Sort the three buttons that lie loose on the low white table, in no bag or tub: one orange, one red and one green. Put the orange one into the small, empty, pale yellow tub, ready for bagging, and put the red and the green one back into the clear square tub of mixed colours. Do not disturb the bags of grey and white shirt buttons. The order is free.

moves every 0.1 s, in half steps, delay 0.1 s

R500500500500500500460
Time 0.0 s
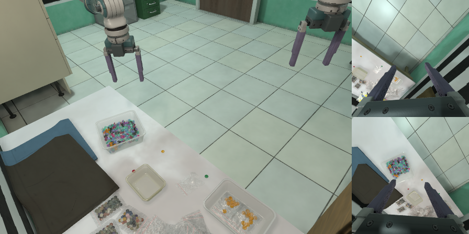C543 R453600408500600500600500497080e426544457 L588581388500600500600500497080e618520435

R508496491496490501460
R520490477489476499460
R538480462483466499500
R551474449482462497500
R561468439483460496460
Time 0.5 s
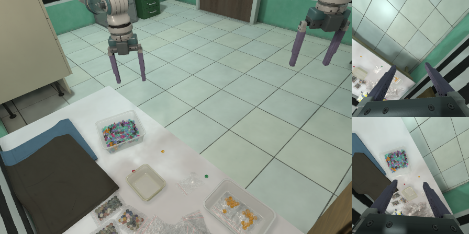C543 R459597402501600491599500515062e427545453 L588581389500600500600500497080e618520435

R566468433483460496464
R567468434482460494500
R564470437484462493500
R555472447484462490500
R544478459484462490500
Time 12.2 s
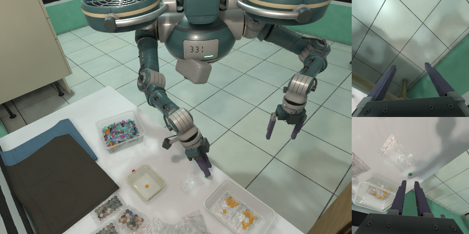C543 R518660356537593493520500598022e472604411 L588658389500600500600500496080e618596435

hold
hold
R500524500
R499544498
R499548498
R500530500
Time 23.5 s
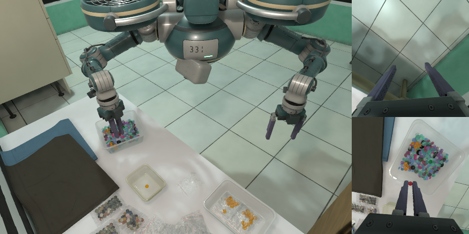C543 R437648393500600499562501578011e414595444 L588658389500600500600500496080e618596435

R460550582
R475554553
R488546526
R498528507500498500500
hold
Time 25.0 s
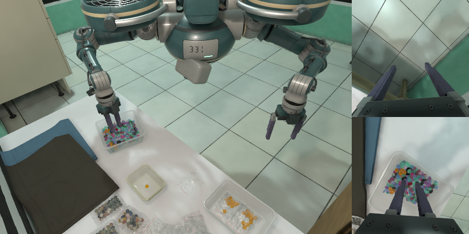C543 R429660410500600500560500580026e408584459 L588658389500600500600500497080e618596435

R500478500500500500540
R500454500500500500540
R499426498500500500540
R499414498499500498536
R500422500
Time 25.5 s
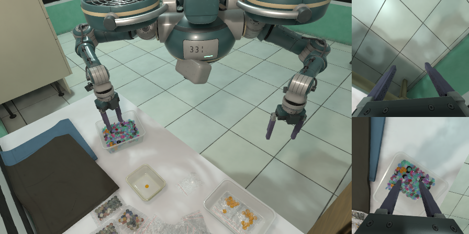C543 R429652410500600500560500580053e408580460 L588658389500600500600500497080e618596435

R500440503
R501468502
hold
hold
hold
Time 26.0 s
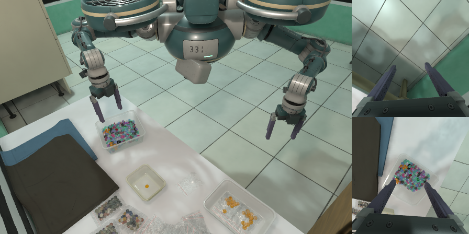C543 R429640410500600499560500580080e407576462 L588658389500600500600500497080e618596435

hold
hold
hold
hold
hold
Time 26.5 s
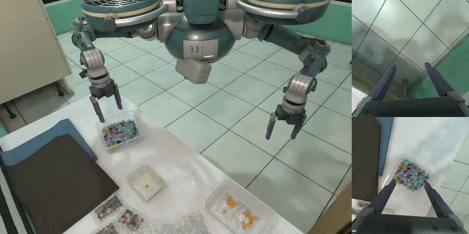C543 R429640410500600499560500580080e407576462 L588658388500600500600500497080e618596435

hold
hold
hold
hold
hold
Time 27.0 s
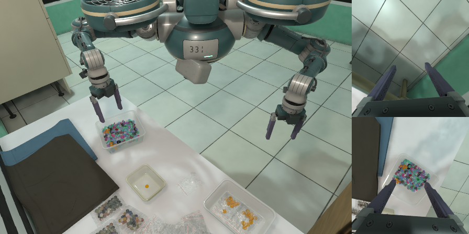C543 R429640410500600499560500580080e407576462 L588658388500600500600500497080e618596435

hold
hold
hold
hold
hold
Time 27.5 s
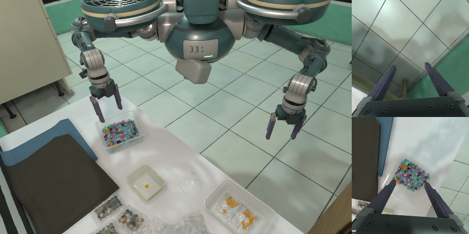C543 R429640410500600499560500580080e407576462 L588658388500600500600500497080e618596435

hold
hold
hold
hold
hold
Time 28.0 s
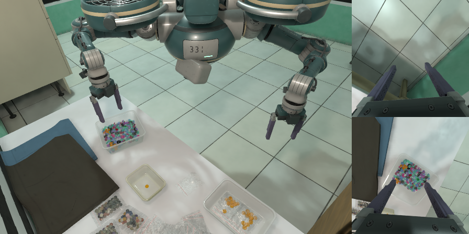C543 R429640410500600499560500580080e407576462 L588658388500600500600500497080e618596435

hold
hold
hold
hold
hold
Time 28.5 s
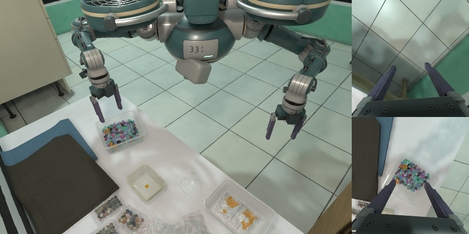C543 R429640410500600499560500580080e407576462 L588658388500600500600500497080e618596435

hold
hold
hold
hold
hold
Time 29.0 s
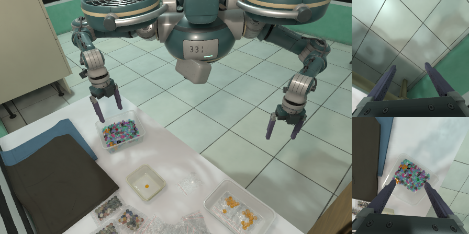C543 R429640410500600499560500580080e407576462 L588658388500600500600500497080e618596435

hold
hold
hold
hold
hold
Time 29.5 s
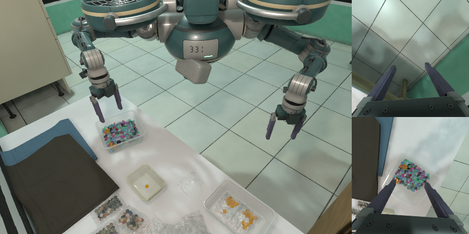C543 R429640410500600499560500580080e407576462 L588658388500600500600500497080e618596435

hold
hold
hold
hold
hold
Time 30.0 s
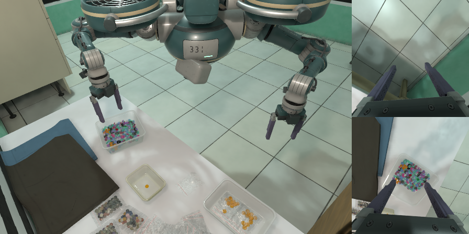C543 R429640410500600499560500580080e407576462 L588658388500600500600500497080e618596435

hold
hold
hold
hold
hold
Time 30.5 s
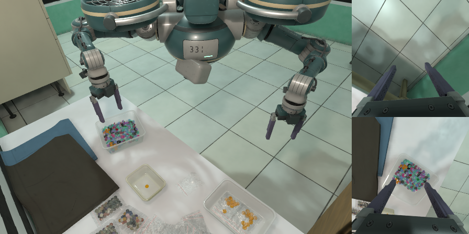C543 R429640410500600499560500580080e407576462 L588658388500600500600500497080e618596435

hold
hold
hold
hold
hold
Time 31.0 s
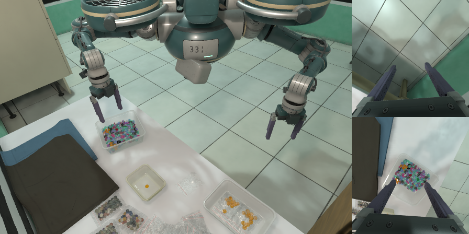C543 R429640410500600499560500580080e407576462 L588658388500600500600500497080e618596435

hold
hold
hold
hold
hold
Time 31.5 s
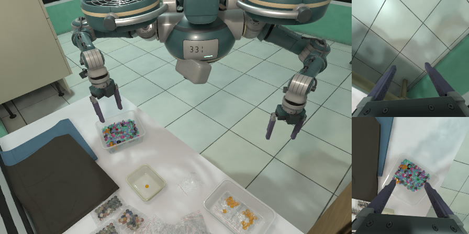C543 R429640410500600499560500580080e407576462 L588658388500600500600500497080e618596435

hold
hold
hold
hold
hold
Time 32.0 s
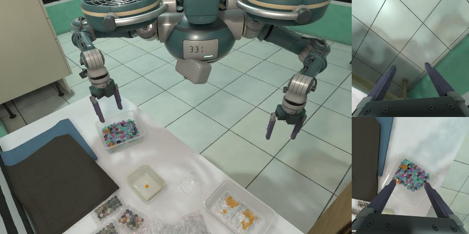C543 R429640410500600499560500580080e407576462 L588658388500600500600500497080e618596435

hold
hold
hold
hold
hold
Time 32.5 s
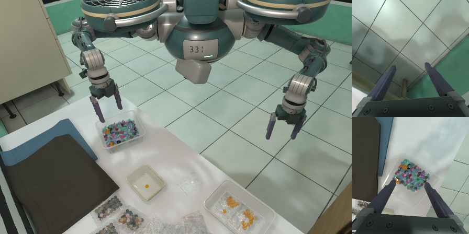C543 R429640410500600499560500580080e407576462 L588658388500600500600500497080e618596435

hold
hold
hold
hold
hold
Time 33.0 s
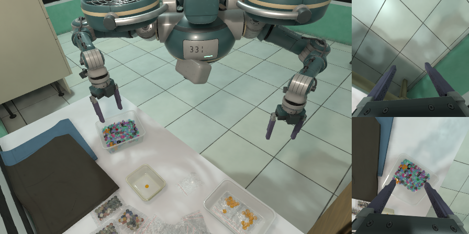C543 R429640410500600499560500580080e407576462 L588658388500600500600500497080e618596435

hold
hold
hold
hold
hold
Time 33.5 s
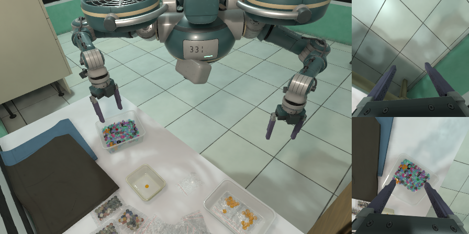C543 R429640410500600499560500580080e407576462 L588658388500600500600500497080e618596435

hold
hold
hold
hold
hold
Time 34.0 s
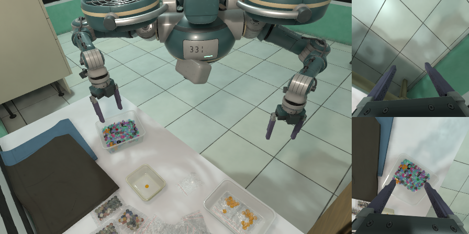C543 R429640410500600499560500580080e407576462 L588658388500600500600500497080e618596435

done
